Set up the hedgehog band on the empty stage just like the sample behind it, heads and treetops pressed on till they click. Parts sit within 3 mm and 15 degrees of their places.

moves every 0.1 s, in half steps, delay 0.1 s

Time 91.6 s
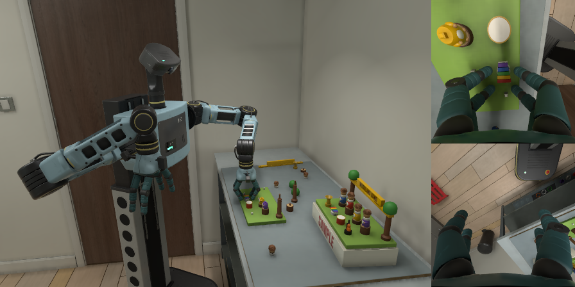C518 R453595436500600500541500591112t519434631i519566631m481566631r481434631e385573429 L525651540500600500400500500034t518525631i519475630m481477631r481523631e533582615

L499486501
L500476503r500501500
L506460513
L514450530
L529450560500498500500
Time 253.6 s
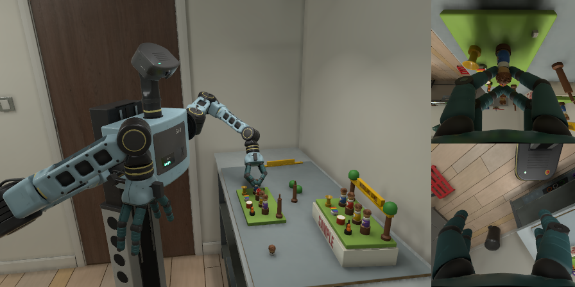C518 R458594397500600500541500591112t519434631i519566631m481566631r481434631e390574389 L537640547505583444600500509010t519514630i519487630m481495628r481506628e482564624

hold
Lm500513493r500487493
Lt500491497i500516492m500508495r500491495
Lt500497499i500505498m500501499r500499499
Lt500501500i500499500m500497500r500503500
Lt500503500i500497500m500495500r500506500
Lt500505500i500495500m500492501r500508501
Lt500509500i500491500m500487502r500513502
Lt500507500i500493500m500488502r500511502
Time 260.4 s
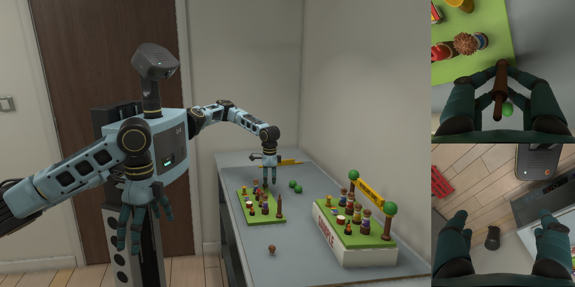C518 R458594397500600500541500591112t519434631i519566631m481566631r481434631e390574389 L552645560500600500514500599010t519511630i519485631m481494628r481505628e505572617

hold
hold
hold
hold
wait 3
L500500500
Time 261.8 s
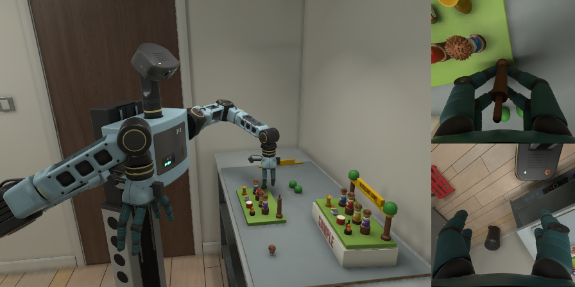C518 R458594397500600500541500591112t519434631i519566631m481566631r481434631e390574389 L552647560500600500512500599010t519511630i519485631m481494628r481505628e505573617

L499498501
hold
hold
Lt500487495i500523489
hold
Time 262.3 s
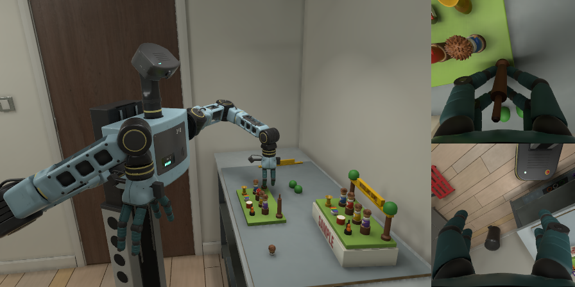C518 R458595397500600500541500591112t519434631i519566631m481566631r481434631e390574389 L552647560500600500512500599010t519511630i519485631m481494628r481505628e505573617

hold
L499502501500492500500
L498504504500480500500
L498504504500474500500
L498502507499470499500
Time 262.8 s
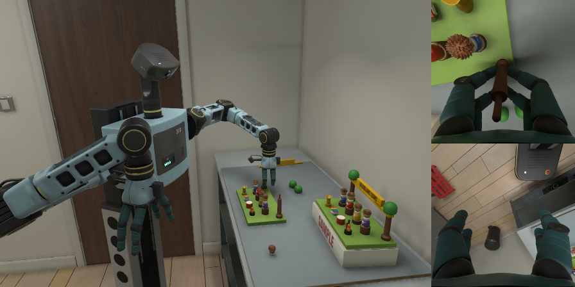C518 R458594397500600500541500591112t519434631i519566631m481566631r481434631e390574389 L552647561500600500506500600010t519511630i519485631m481494628r481505628e505573617

L498502507499470499500
L498502507500468500500
L497502506500468500500
L497502506500468500500
L497502506499470499500
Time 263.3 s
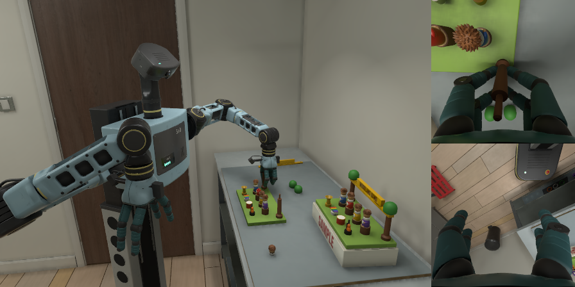C518 R458595397500600500541500591112t519434631i519566631m481566631r481434631e390574389 L552647562500600500483500599010t519511630i519485631m481494628r481505628e504572617

L497502506499470499500
L497502506500470500500
L497504506500468500500
L497502506500468500500
L497502506500468500500
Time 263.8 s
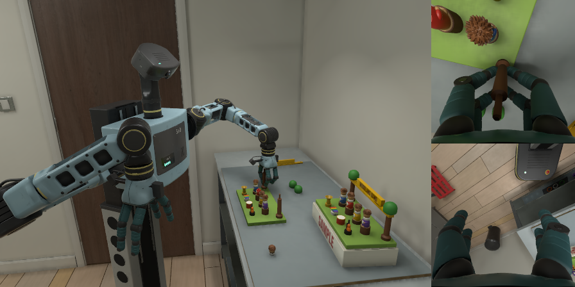C518 R458594397500600500541500591112t519434631i519566631m481566631r481434631e390574389 L552647563500600500463500593010t519511630i519485631m481494628r481505628e503571618

L496502504500470500500
L496502504500470500500
L494504505500470500500
L494502505500468500500
L496502504500468500500
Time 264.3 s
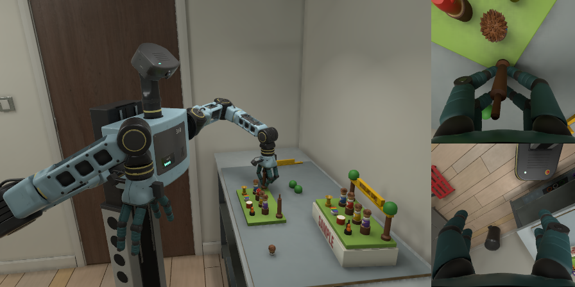C518 R458594397500600500541500591112t519434631i519566631m481566631r481434631e390574389 L551647564500600500441500581010t519511630i519485631m481494628r481505628e502571618

L496500504499468499500
L496500504499470499500
L493502504500470500500
L494502503500470500500
L494504503500470500500
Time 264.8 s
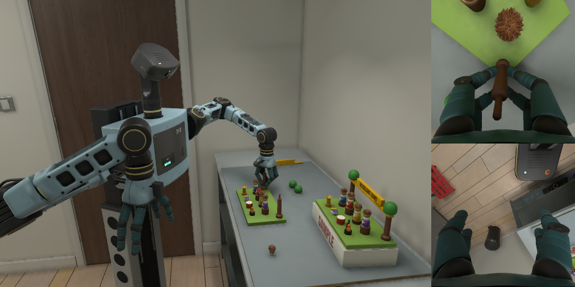C518 R458594397500600500541500591112t519434631i519566631m481566631r481434631e390574389 L550648565500600500424500565010t519511630i519486631m481494628r481505628e501570619

L494504503500470500500
L494504503500470500500
L500500500500506500500
hold
hold
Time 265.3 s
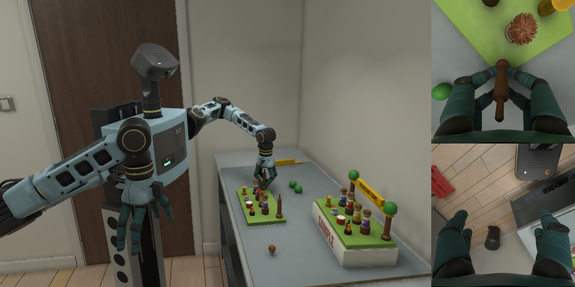C518 R458594397500600500541500591112t519434631i519566631m481566631r481434631e390574389 L550648565500600500416500555010t518512631i519486631m481494628r481505628e501570619

hold
hold
L500500500500502500500
L501506499500512500500
L501508499500518500500
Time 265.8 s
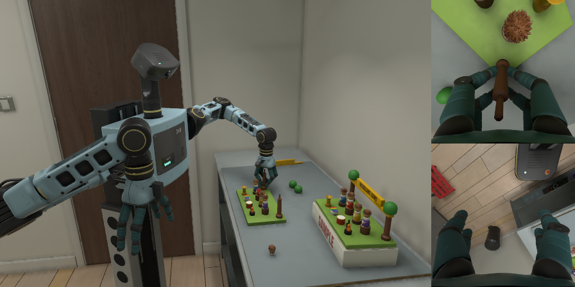C518 R458594397500600500541500591112t519434631i519566631m481566631r481434631e390574389 L550648565499600500420500560010t518512631i519486631m481494628r481505628e501570619

hold
L500504500
hold
hold
L499500501
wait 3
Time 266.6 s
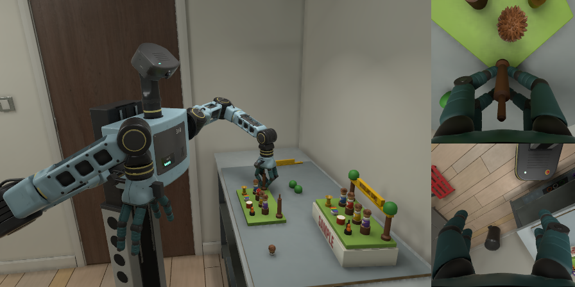C518 R458595397500600500541500591112t519434631i519566631m481566631r481434631e390574389 L550648565499600500424500565010t519512631i519486631m481494628r481505628e501570618

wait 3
Lr500487492
Lt500489495i500520491m500511494r500489494
Lt500495499i500509497m500503498r500497498
L499502499t500501500i500499500m500497500r500503500
Lt500503500i500497500m500495500r500505500
Lt500504499i500495499m500494500r500506500
Lt500511500i500488500m500487502r500515502
Li500491500m500487502r500515502
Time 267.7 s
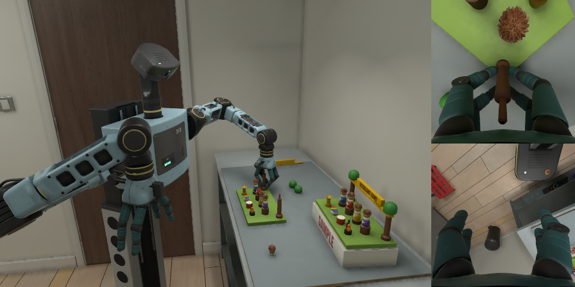C518 R458594397500600500541500591112t519434631i519566631m481566631r481434631e390574389 L550649564499600500424500565022t518518631i519480631m481486629r481513629e502570618

L499498501i500496500r500512502
Lt500502500m500494501
Lm500497501
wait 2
L497496500
L497488500
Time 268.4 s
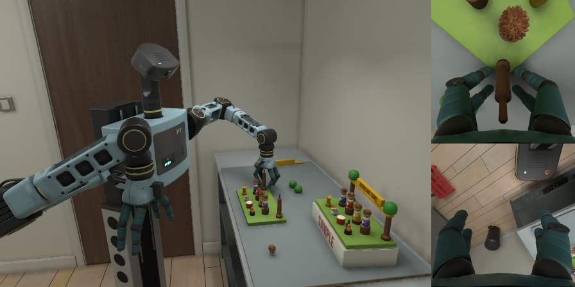C518 R458594397500600500541500591112t519434631i519566631m481566631r481434631e390574389 L550649564499600500424500565033t518525631i519475631m481475631r481524631e502570618

L499478501
L499458501
L499438501500502500500
L497420494500504500500
L498408486500510500500
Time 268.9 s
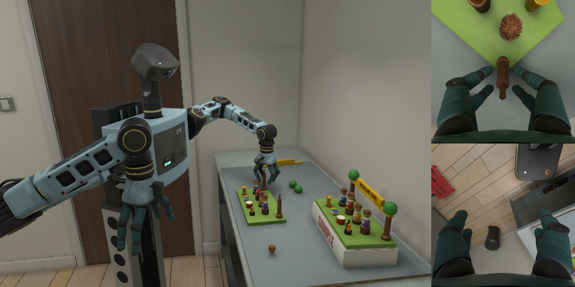C518 R458594397500600500541500591112t519434631i519566631m481566631r481434631e390574389 L550641564500600500424500565033t518525631i519475631m481475631r481524631e500568619

L498410462500524500500
L498420432500544500500
L499442394500566500500
L497464362500586500500
L494482341500598500500
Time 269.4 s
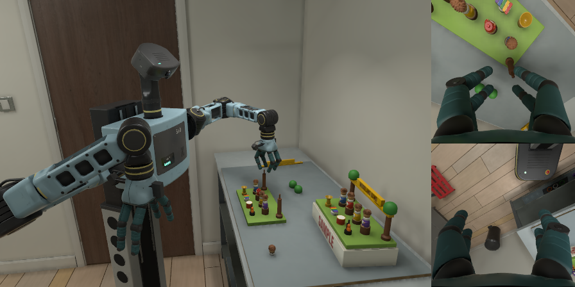C518 R458594397500600500541500591112t519434631i519566631m481566631r481434631e390574389 L550624551500600500446500584033t518525631i519475631m481475631r481524631e511574613

L492492330500604500500e618564380
L486496327500606500500e608550363
L484496326500606500500
L479502330499606499500
L478510332497606500500e559502350
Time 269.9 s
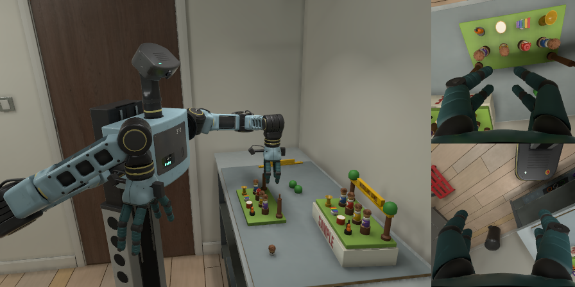C518 R458594397500600500541500591112t519434631i519566631m481566631r481434631e390574389 L549622518499600501513499599033t518525631i519475631m481475631r481524631e530584590

L477526337497604500500e542496355
L477540343499600499500e526498358
L475552347497598497500
L473560350496598498500
L472564356496596498500
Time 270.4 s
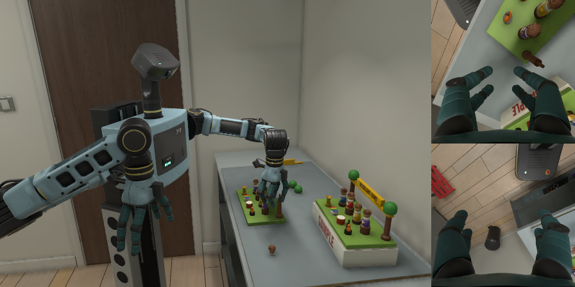C518 R458595397500600500541500591112t519434631i519566631m481566631r481434631e390574389 L543630480499600502583500556033t518525631i519475631m481475631r481524631e538586551

L472566361496594498500
L477568378496584498500
L480570400496570498500
L486570434496548498500
L492570464496528498500
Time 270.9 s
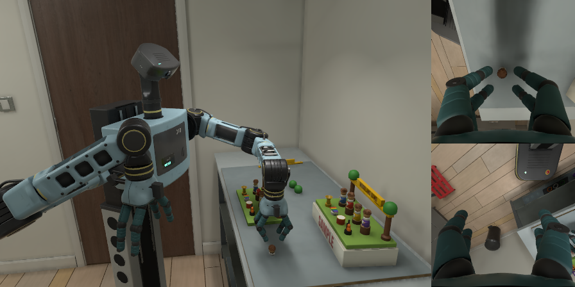C518 R458595397500600500541500591112t519434631i519566631m481566631r481434631e390574389 L538644452499600502600501496033t518525631i519475631m481475631r481524631e530589527

L498558486
L500544497
hold
L500512503
L500504503499500499500
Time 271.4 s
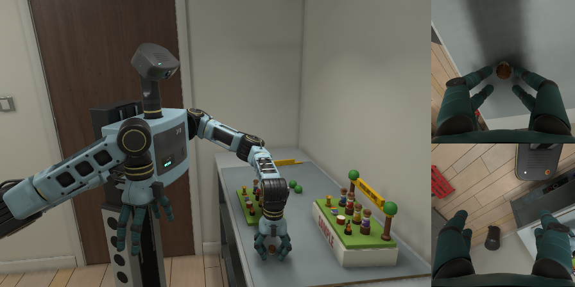C518 R458595397500600500541500591112t519434631i519566631m481566631r481434631e390574389 L537654449499600501599501488033t518525631i519475631m481475631r481524631e528593525

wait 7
L500498503
hold
hold
L498498504t500491500i500508500m500509500r500492500
Lt500488500i500511500m500512500r500489500
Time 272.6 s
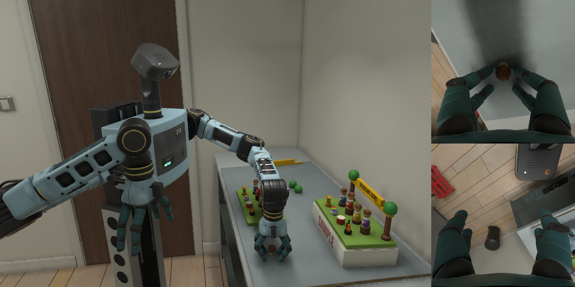C518 R458595397500600500541500591112t519434631i519566631m481566631r481434631e390574389 L538655449500600500599500488033t518524631i519476631m481476631r481524631e528593525

Lt500489500i500511500m500512500r500489500
Lt500497499i500504499m500505499r500496499
Lt500493497i500511496m500510496r500490496
L500500503t500488494i500519491m500517491r500483492
L500496503t500486494i500521490m500517491r500483492
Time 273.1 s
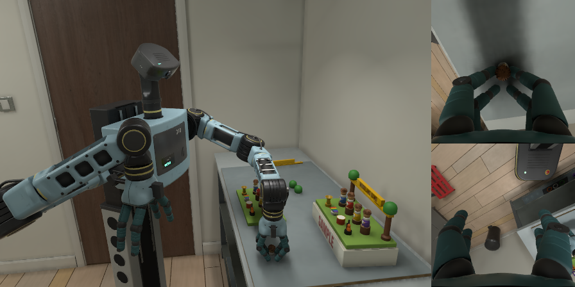C518 R458595397500600500541500591112t519434631i519566631m481566631r481434631e390574389 L538655449500600500599500488015t518515631i519484631m481488630r481512630e528593525

L500488506500498500500t500486494i500522490m500513494r500487494
L501474516500490500500
L504458537500476500500
L505444563500458500500
L509436594500436500500
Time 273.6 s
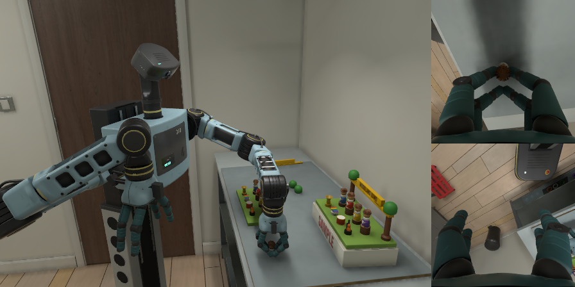C518 R458595397500600500541500591112t519434631i519566631m481566631r481434631e390574389 L538650452500600500600500496012t519513630i519485630m481495628r481506627e532591531

L511434617500420500500
L511432632501410501500
L511432641501406501500
L512434645501404501500
L511438649503402503500
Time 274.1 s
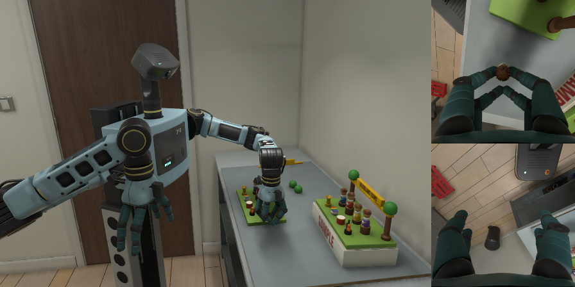C518 R458595397500600500541500591112t519434631i519566631m481566631r481434631e390574389 L541635478501600499584500554012t519513630i519485630m481495628r481506627e537590558

L508448652503400503500
L506462656503398503500
L504482660503398503500
L501502663503396503500e435470650
L497518661503398503500
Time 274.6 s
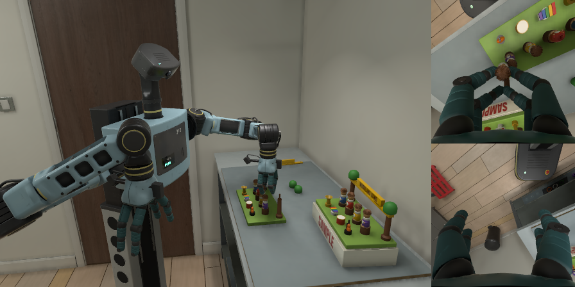C518 R458595397500600500541500591112t519434631i519566631m481566631r481434631e390574389 L543627511501600499524501597012t519513630i519485630m481495628r481506627e530587589

L496530649503406503500
L495536620501424501500
L495538588501444501500
L497532551501468501500
L497524524
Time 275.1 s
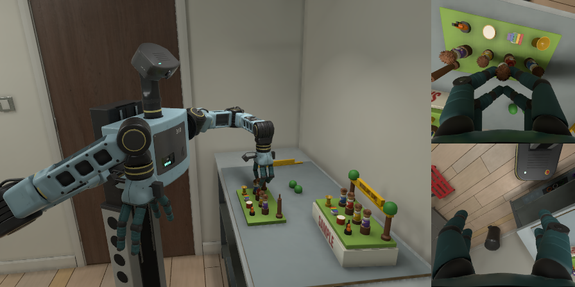C518 R458594397500600500541500591112t519434631i519566631m481566631r481434631e390574389 L543634537500600499466501594012t519513630i519485630m481495628r481506627e515579609

hold
L497506503501498499500
hold
L499500501
hold
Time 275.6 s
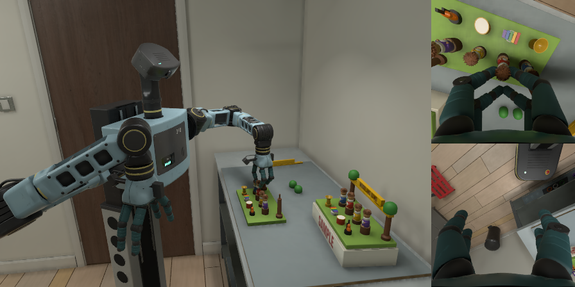C518 R458595397500600500541500591112t519434631i519566631m481566631r481434631e390574389 L543636539500600500462500593012t519513630i519485630m481495628r481506627e514579610

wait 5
L497500500
hold
hold
hold
L499500501500504500500
L500500500500510500500
L501502499500518500500
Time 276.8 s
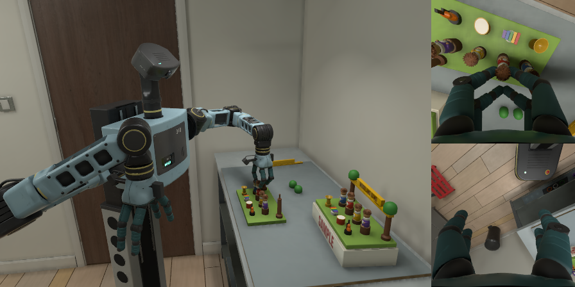C518 R458595397500600500541500591112t519434631i519566631m481566631r481434631e390574389 L543636539500600500465500593012t519513630i519485630m481495628r481506627e514579610

L500504497500522500500
L499506499500520500500
L500508500
L499510501
L499512501
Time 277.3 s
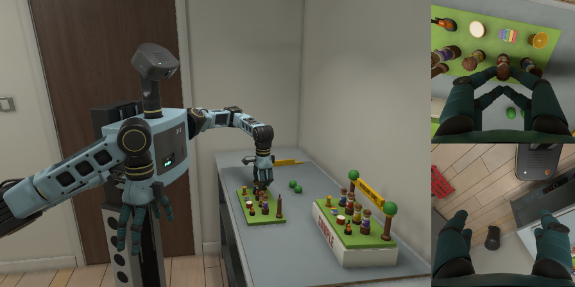C518 R458595397500600500541500591112t519434631i519566631m481566631r481434631e390574389 L543638538500600500476500597012t519513630i519485630m481495628r481506627e515580609

L499514501
L499514501
L499514501
L499512501
L499498501
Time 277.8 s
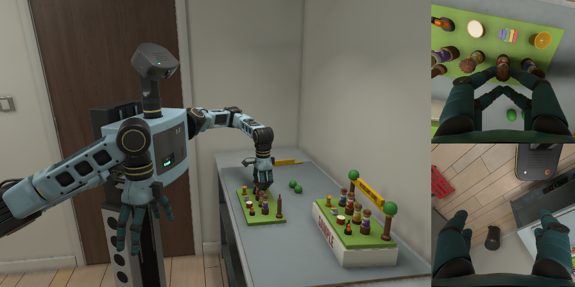C518 R458595397500600500541500591112t519434631i519566631m481566631r481434631e390574389 L543640538500600500476500597012t518513630i519485630m481495628r481506627e515580609

hold
hold
L499498501
hold
hold
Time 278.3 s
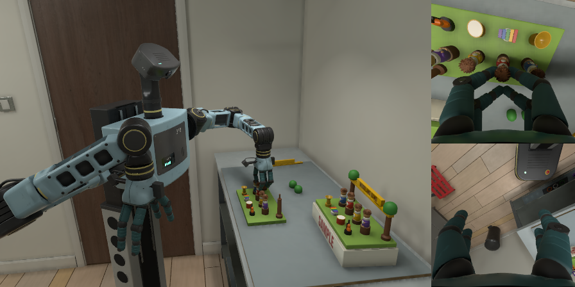C518 R458595397500600500541500591112t519434631i519566631m481566631r481434631e390574389 L543639538500600500476500597012t518513630i519485630m481495628r481506627e515580609

Lt500493498i500513495m500506497r500493497
Lt500499500i500501500m500501500r500499500
L499498501t500502500i500498500m500498500r500502500
Lt500504500i500496500m500496500r500504500
Lt500507500i500493500m500489501r500509501
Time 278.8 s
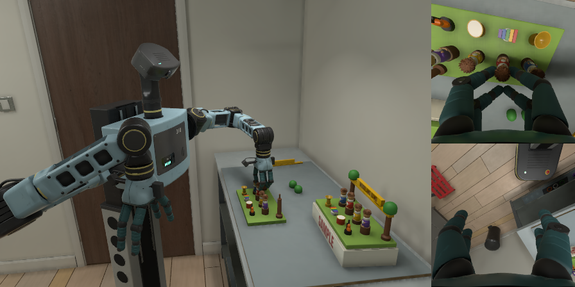C518 R458594397500600500541500591112t519434631i519566631m481566631r481434631e390574389 L543639538500600500476500597017t518516630i519482631m481492628r481508628e515580609

Lt500508500i500493500m500488502r500511502
Lt500505500i500497500m500489502r500511502
Lt500502501i500499500m500493502r500508502
Lm500495501
L499498501r500503501
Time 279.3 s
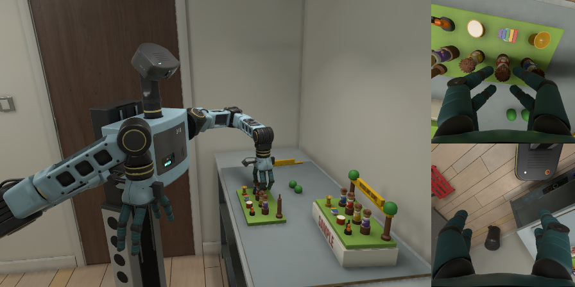C518 R458595397500600500541500591112t519434631i519566631m481566631r481434631e390574389 L543639538500600500476500597030t518523631i519477631m481479631r481521631e515580609

L499492501
L499482501
L499466501
L500446506500496500500
L505428517500486500500
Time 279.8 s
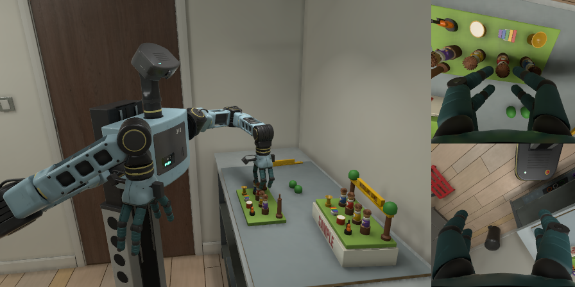C518 R458595397500600500541500591112t519434631i519566631m481566631r481434631e390574389 L543634539500600500475500597030t518523631i519477631m481477631r481523631e514579610

L513420542500466500500
L526426571500442500500
L537442601500414500500
L544466624500394500500
L551490640500382500500
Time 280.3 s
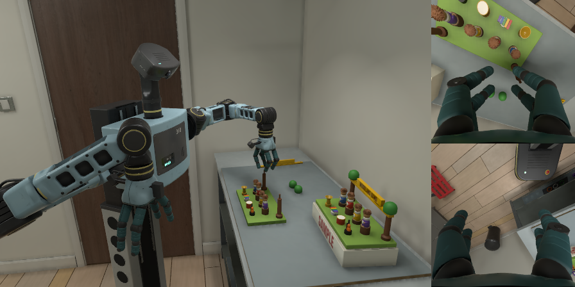C518 R458595397500600500541500591112t519434631i519566631m481566631r481434631e390574389 L549620554500600500434500575030t518523631i519477631m481477631r481523631e505570617

L553508646500376500500
L553524649500374500500
L553534649501374499500
L553538649501374499500
L552540650503374500500e490500504
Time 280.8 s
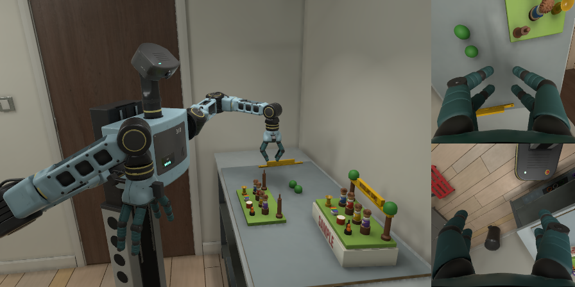C518 R458594397500600500541500591112t519434631i519566631m481566631r481434631e390574389 L561625586499600499400499490030t518523631i519477631m481477631r481523631e494563621

L553540649503374500500
L552542647503374500500
L552542647504374499500
L552542647504376499500
L551542643503378497500
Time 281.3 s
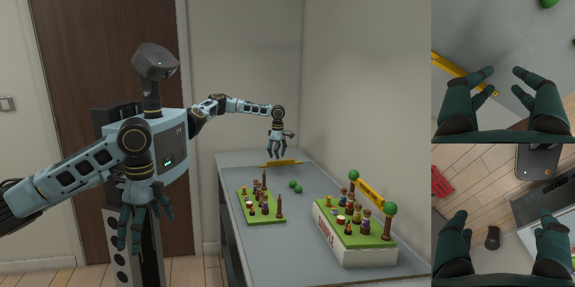C518 R458594397500600500541500591112t519434631i519566631m481566631r481434631e390574389 L572633615499600499442498418030t518523631i519477631m481477631r481523631e497565620

L547548630503388497500
L540554607504406499500
L527562575504432499500
L515568543504460499500
L505564520504482499500
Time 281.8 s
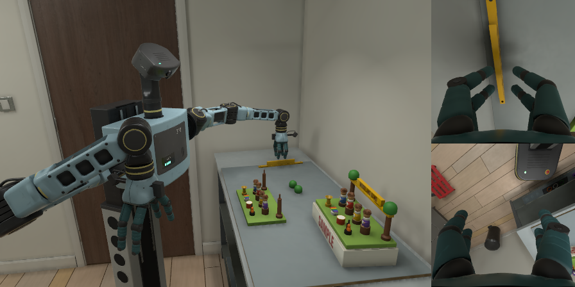C518 R458594397500600500541500591112t519434631i519566631m481566631r481434631e390574389 L582646640500600498513498401030t518523631i519477631m481477631r481523631e512578612

L501550507
L500532500
L500516497
hold
hold
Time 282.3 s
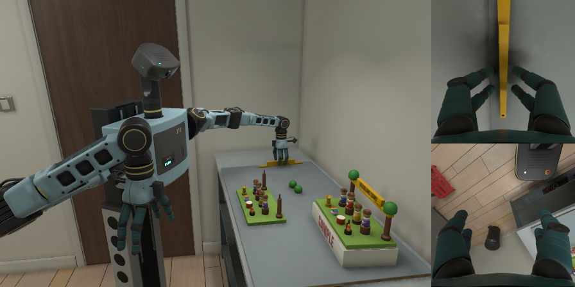C518 R458594397500600500541500591112t519434631i519566631m481566631r481434631e390574389 L582653641500600500516500401030t518523631i519477631m481477631r481523631e514581609

hold
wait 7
Lt500495500i500504500m500504500r500495500
L499498499
Lt500494500i500504500m500504500r500495500
Lt500494500i500504500m500504500r500495500
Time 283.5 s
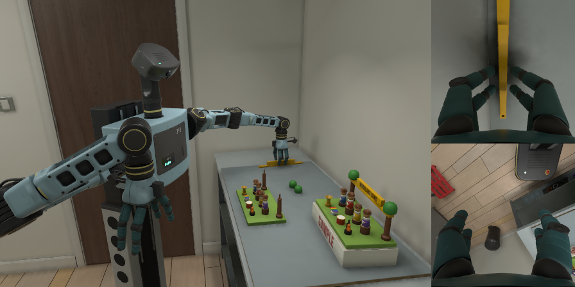C518 R458594397500600500541500591112t519434631i519566631m481566631r481434631e390574389 L582653640500600500515500401021t518518631i519481631m481481631r481518631e514581609

Lt500494500i500504500m500504500r500495500
Lt500494500i500504500m500504500r500495500
Lt500494500i500504500m500504500r500495500
Lt500499499i500504500m500504500r500495500
Lt500501499i500499500m500499500r500495500
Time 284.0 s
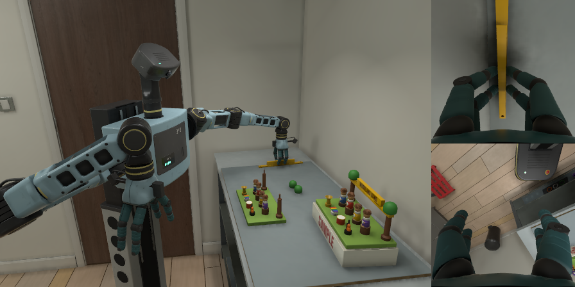C518 R458594397500600500541500591112t519434631i519566631m481566631r481434631e390574389 L582653640500600500515500401010t518511632i519485631m481485631r481512631e514581609

Lt500496499i500502499m500502499r500498499
Lt500490497i500511496m500511496r500490495
Lt500486494i500519491m500519491r500482490
L497494497500502500500t500485492i500523489m500523489r500479488
L496486493500508500500t500486493r500480489
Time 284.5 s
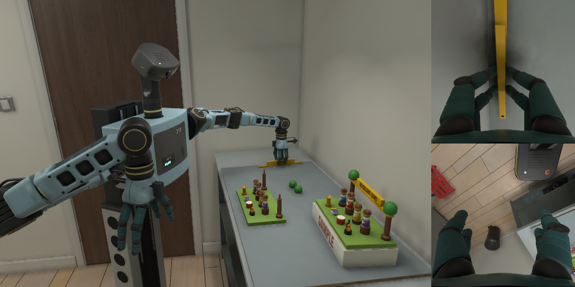C518 R458594397500600500541500591112t519434631i519566631m481566631r481434631e390574389 L582653640500600500515500401006t518508630i519486630m481487630r481509630e514581610

L492474483500522500500r500480490
L488462463500546500500
L482452441500572500500
L474446421500598500500
L470444406499614501500
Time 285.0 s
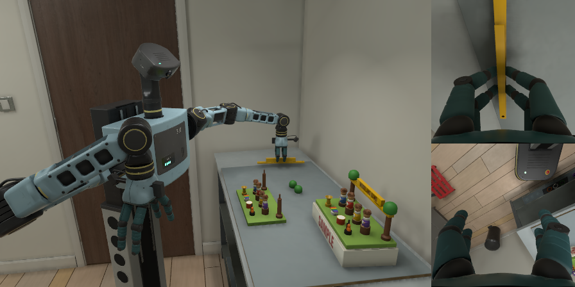C518 R458594397500600500541500591112t519434631i519566631m481566631r481434631e390574389 L580646633500600501485501401006t518508630i519486630m481487630r481509630e509576614

L468442399499624501500
L469442396497626500500
L469444396497628500500
L467444398497628503500e477484510
L467444398497628503500e484494506
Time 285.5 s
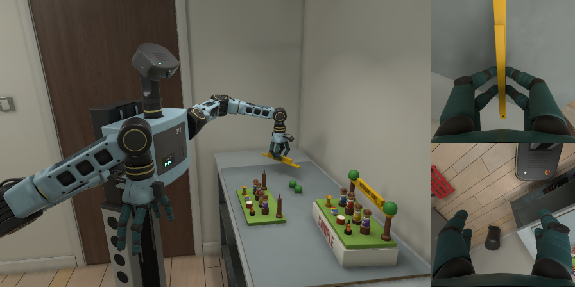C518 R458594397500600500541500591112t519434631i519566631m481566631r481434631e390574389 L573633610501600501408501461006t518508630i519486630m481487630r481509630e498566620

L470444398499628501500
L470448398499628501500
L470452398499628501500
L470460398499628501500
L470472398499628501500
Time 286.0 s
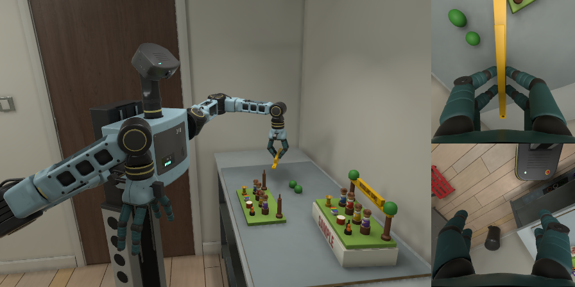C518 R458594397500600500541500591112t519434631i519566631m481566631r481434631e390574389 L567624590501600501411500545006t518508630i519486630m481487630r481509630e497565620

L470482398499628501500
L470490398499628501500
L468494399499626501500
L468496399500626500500
L468496399500626500500
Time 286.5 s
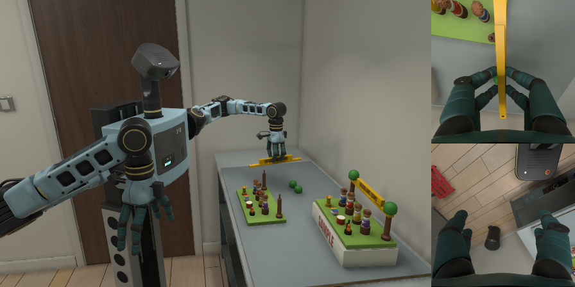C518 R458594397500600500541500591112t519434631i519566631m481566631r481434631e390574389 L560621566500600500495500600006t518508630i519486630m481487630r481509630e504569617

L468496399500626500500
L468496399499626501500r500481490
L470496401499626501500e558534456
L470496401499626501500e559532449
L472500406500618500500
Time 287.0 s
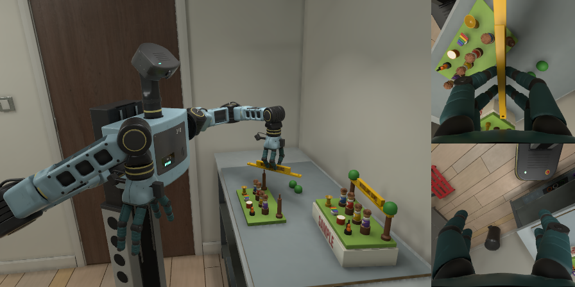C518 R458594397500600500541500591112t519434631i519566631m481566631r481434631e390574389 L554620544500600500578500562006t518508630i519486630m481487630r481509630e515577609

L475506418500602500500
L479512438500578500500
L486514461499550499500
L491512481497528500500
hold
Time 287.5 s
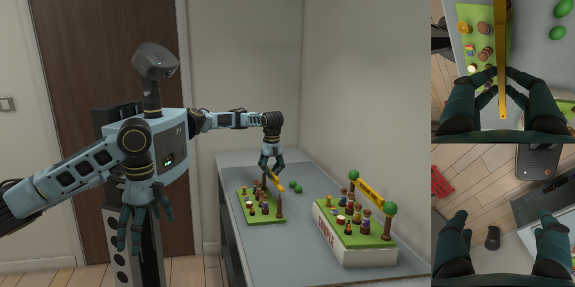C518 R458595397500600500541500591112t519434631i519566631m481566631r481434631e390574389 L550623531500600500599500512006t518508630i519486630m481487630r481509630e523582601

hold
hold
hold
hold
Lt500486493i500523489r500482491
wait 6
L500502503
L503504503500504500500
